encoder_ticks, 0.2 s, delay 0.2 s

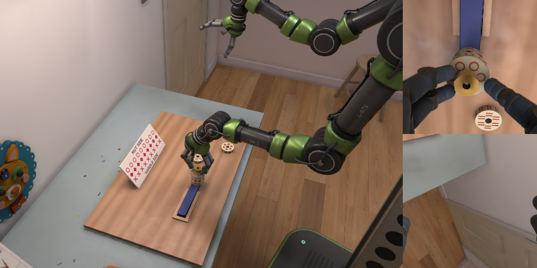R joints -5 38 72 0 -108 0, 768 -155 366, 65 6 -76, 75 8 65, 126, tips 0 -75 146, 12 74 147, -12 74 147. L joints 3 5 78 -9 -46 -167, 552 259 105, -4 0 -100, 98 21 -3, 30, tips 0 24 145, 12 -24 147, -12 -23 146. Torso joints 836. Base. Camera 57 984 1083, 41 -61 -68, -81 -58 3
1986,2478,2863,2047,815,2045,126,0,-75,146,12,74,147,-12,74,147,2083,2109,2937,1949,1524,147,30,0,24,145,12,-24,147,-12,-23,146,836,0,0,2048

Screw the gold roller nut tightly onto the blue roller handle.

1986,2478,2863,2047,815,2045,126,0,-75,146,12,74,147,-12,74,147,2055,2112,2936,1782,1472,435,38,0,28,145,12,-28,147,-12,-28,146,836,0,0,2048
